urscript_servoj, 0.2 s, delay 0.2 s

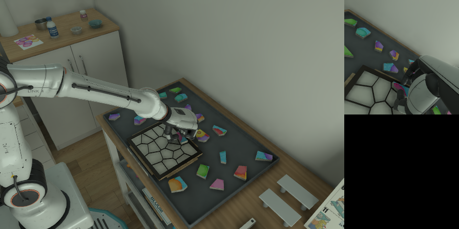R joints 7 4 121 -8 20 -1, 613 -53 26, -1 0 -100, 99 -16 -1, 6, tips 25 48 155, 25 86 157, 9 64 89, -14 61 79, -31 60 72. Torso joints 357. Base. Camera 194 -623 807, 41 61 -68, 82 -58 -3
servoj([0.1280, 0.0785, 2.1202, -0.1419, 0.3498, -0.0123])
rq_move(245)
set_thumb([0.025, 0.048, 0.155])
set_index([0.025, 0.086, 0.157])
set_middle([0.009, 0.064, 0.089])
set_ring([-0.014, 0.061, 0.079])
set_little([-0.031, 0.060, 0.072])
set_torso([0.357])
set_base([0.000, 0.000, 0.0000])

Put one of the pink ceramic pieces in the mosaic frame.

servoj([0.1281, 0.0875, 2.1256, -0.1404, 0.3316, -0.0049])
rq_move(246)
set_thumb([0.025, 0.048, 0.154])
set_index([0.025, 0.086, 0.156])
set_ring([-0.015, 0.060, 0.079])
set_little([-0.030, 0.060, 0.072])
set_base([0.000, 0.000, -0.0002])
